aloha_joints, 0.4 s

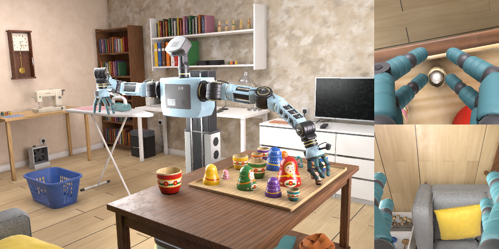R joints 89 78 -67 116 -80 110 130, 391 -337 1065, 0 0 -100, 0 100 0, 112, tips 19 -66 131, 19 66 131, -19 66 131, -19 -66 131. L joints 100 108 -133 47 -76 41 -71, 124 854 814, 8 40 -91, 98 -20 0, 20, tips 19 19 131, 19 -18 131, -19 -19 131, -19 19 131. Torso joints 681. Base. Camera 1738 1426 1339, -76 -63 -17, -64 77 -3
[1.743, 1.884, -2.317, 0.823, -1.334, 0.712, -1.239, 0.18, 0.019, 0.019, 0.131, 0.019, -0.018, 0.131, -0.019, -0.019, 0.131, -0.019, 0.019, 0.131, 1.549, 1.360, -1.168, 2.026, -1.400, 1.914, 2.266, 1.00, 0.019, -0.066, 0.131, 0.019, 0.066, 0.131, -0.019, 0.066, 0.131, -0.019, -0.066, 0.131, 0.681, 0.000, 0.000, 0.000]

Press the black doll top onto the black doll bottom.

[1.702, 1.898, -2.254, 0.850, -1.363, 0.728, -1.221, 0.24, 0.019, 0.021, 0.131, 0.019, -0.022, 0.131, -0.019, -0.022, 0.131, -0.019, 0.022, 0.130, 1.549, 1.360, -1.168, 2.026, -1.400, 1.914, 2.265, 1.00, 0.019, -0.066, 0.131, 0.019, 0.066, 0.131, -0.019, 0.066, 0.131, -0.019, -0.066, 0.131, 0.681, 0.000, 0.000, 0.000]
